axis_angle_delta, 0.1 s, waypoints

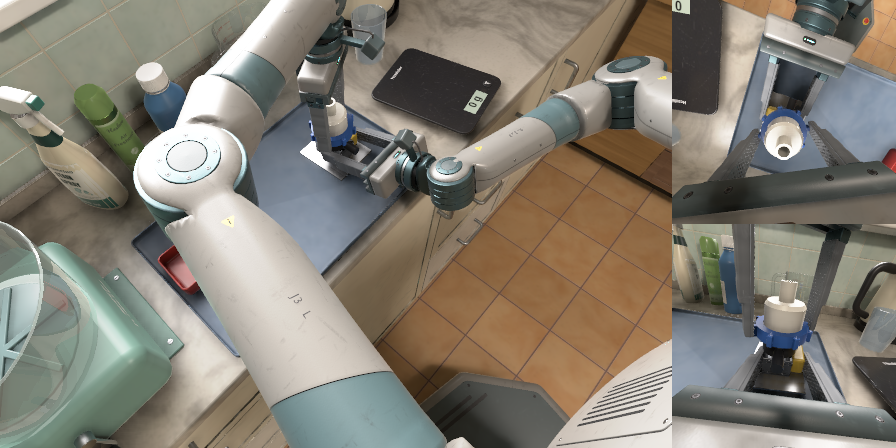R 706 -30 974, 92 23 -31, 24 -97 0, 66. L 711 -18 1033, 0 0 -100, -65 76 0, 89. Base. Camera 217 254 1650, 44 -22 -87, -57 -82 -8

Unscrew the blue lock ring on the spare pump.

right position: 0.1 0.1 0.0; rotation: 0.07 -0.09 0.99 1.0; gripper: 5.6
left position: -0.1 -0.1 0.0; rotation: -0.01 0.02 1.00 25.3; gripper: 7.9
base: 0.0 0.0 0.0
